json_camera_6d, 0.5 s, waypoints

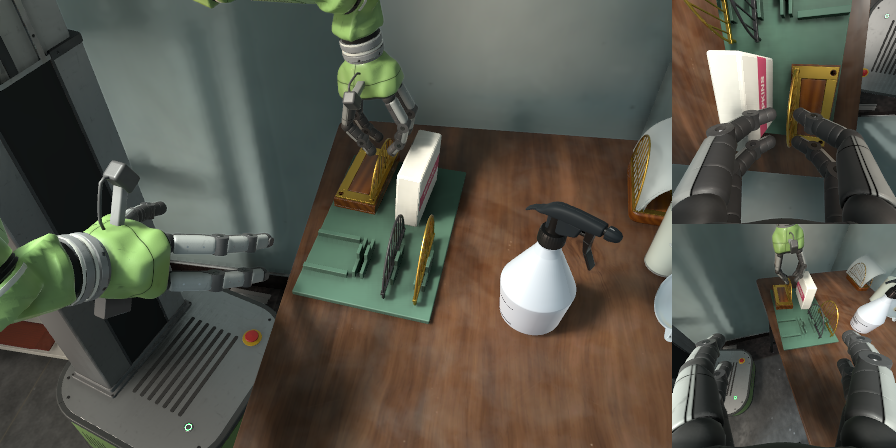R -143 18 640, 48 -12 87, 87 24 -44, 126, tips 18 -74 147, 18 74 147, -18 74 147, -18 -74 147. L 77 -131 926, 25 73 64, -91 -6 42, 18, tips 19 17 147, 18 -17 147, -18 -17 146, -18 17 147. Camera 674, -6 -70 -71
{"right": {"position": [-0.143, 0.018, 0.640], "rotation": [0.154, -0.964, -0.219, 0.865, 0.238, -0.441], "gripper": 0.126, "thumb": [0.018, -0.074, 0.147], "index": [0.018, 0.074, 0.147], "middle": [-0.018, 0.074, 0.147], "ring": [-0.018, -0.074, 0.147]}, "left": {"position": [0.077, -0.131, 0.926], "rotation": [-0.344, 0.681, -0.646, -0.906, -0.060, 0.420], "gripper": 0.018, "thumb": [0.019, 0.017, 0.147], "index": [0.018, -0.017, 0.147], "middle": [-0.018, -0.017, 0.146], "ring": [-0.018, 0.017, 0.147]}}

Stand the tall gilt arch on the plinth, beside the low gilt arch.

{"right": {"position": [-0.144, 0.018, 0.641], "rotation": [0.153, -0.964, -0.218, 0.865, 0.237, -0.442], "gripper": 0.126, "thumb": [0.018, -0.074, 0.147], "index": [0.018, 0.074, 0.147], "middle": [-0.018, 0.074, 0.147], "ring": [-0.018, -0.074, 0.147]}, "left": {"position": [0.085, -0.122, 0.866], "rotation": [-0.339, 0.658, -0.673, -0.886, 0.017, 0.463], "gripper": 0.019, "thumb": [0.018, 0.018, 0.147], "index": [0.018, -0.017, 0.147], "middle": [-0.018, -0.017, 0.146], "ring": [-0.018, 0.017, 0.147]}}
